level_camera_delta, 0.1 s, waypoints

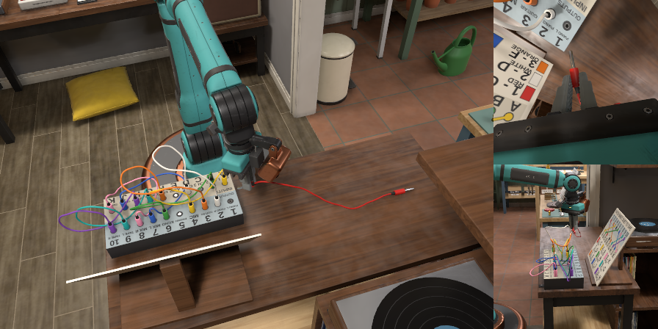R -37 768 636, 9 100 -4, 45 0 89, 12. Camera 1726, -4 74 67, 100 6 0

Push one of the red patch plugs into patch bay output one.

R473493514477538470488
